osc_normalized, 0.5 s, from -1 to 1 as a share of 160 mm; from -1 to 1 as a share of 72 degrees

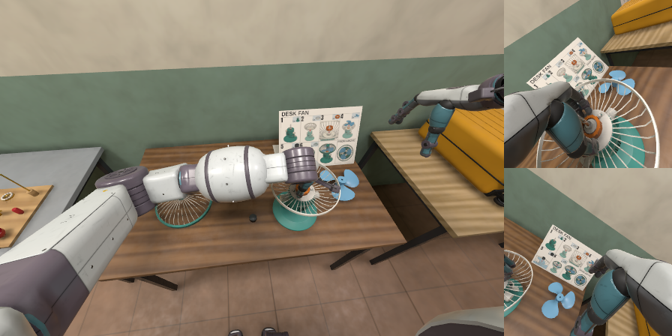R 550 -496 415, 0 0 -100, 100 0 0, 119, tips 21 -14 152, 30 130 154, 6 130 155. L 533 -221 195, -2 -2 -100, -86 50 1, 56, tips 21 -20 153, 34 -97 155, 9 -96 155. Camera 168 -5 760, 64 -5 -77, -7 -100 0

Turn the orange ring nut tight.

[0.000, 0.000, 0.000, 0.000, 0.000, 0.000, -1.00, 0.000, 0.000, 0.000, 0.000, 0.000, 0.000, 0.000, 0.000, 0.000, -0.011, -0.002, 0.005, -0.006, -0.004, 0.544, 0.05, 0.000, 0.000, 0.000, 0.000, 0.000, 0.000, 0.000, 0.000, 0.000]
